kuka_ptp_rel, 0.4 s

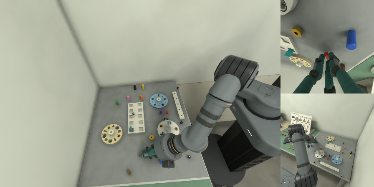R joints 50 -96 49 95 -79 39 39, 625 132 38, 60 -12 -79, -63 54 -56, 15. Torso joints 748. Base. Camera 597 338 711, 3 -67 -74, -100 5 -9

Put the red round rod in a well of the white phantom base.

PTP_REL {A1 -11.68, A2 11.07, A3 -2.87, A4 2.97, A5 6.68, A6 5.64, A7 -22.60}
GRIP(9.2)
